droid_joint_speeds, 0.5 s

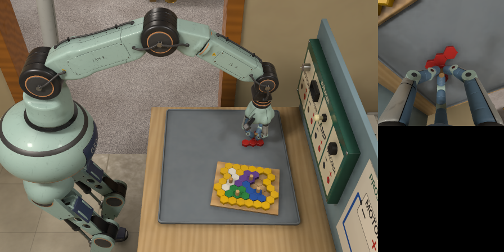R joints -5 56 62 -1 55 -114, 632 62 853, 1 0 -100, -50 86 0, 9, tips 0 -11 147, 11 7 147, -11 7 147. Torso joints 287. Base. Camera 484 -912 1898, -6 69 -72, 100 8 -1

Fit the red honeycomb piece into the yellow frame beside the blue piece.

[0.08, -0.17, 0.00, 0.03, 0.18, 0.46, 1.00, 0.000, 0.013, -0.005, -0.013, -0.008, -0.006, 0.016, -0.009, -0.007, 0.000, 0.000, 0.000, 0.000]
